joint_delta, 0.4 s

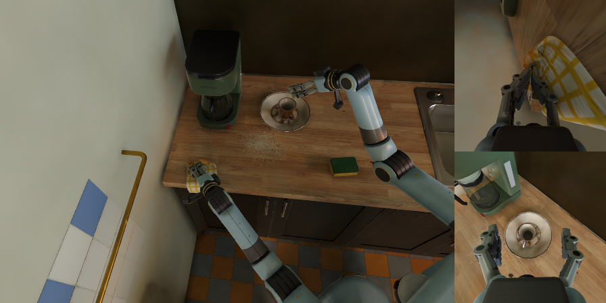R joints 79 3 63 5 -87 -4, 797 -256 216, 76 4 -65, 6 -100 0, 104. L joints 60 0 51 9 -38 -99, 866 223 19, 93 -9 -37, -37 4 -93, 3. Torso joints 335. Camera 311 402 1034, 45 -27 -85, -61 -79 -6

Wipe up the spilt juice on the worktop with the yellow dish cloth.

R500500499499500500500 L466465559443475536497
